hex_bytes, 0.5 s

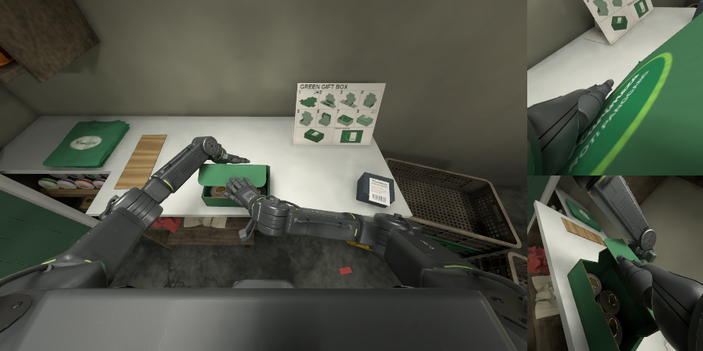R -69 537 261, -15 96 22, -58 -27 77, 25, tips 47 87 62, 22 120 81, 3 129 86, -14 120 84, -34 103 71. L -109 623 440, 22 88 -41, -48 -27 -84, 25, tips 47 -87 62, 22 -120 81, 4 -129 86, -15 -122 82, -33 -103 72. Base. Head 0 55. Camera 1521, 0 82 57, 100 0 0

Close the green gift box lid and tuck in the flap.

7F87FB80F800800800B0D8008008008008008008008008007EF7FF7E5800800800800800800800800800B23800800800800800800800800800800800800800800800800800800800800
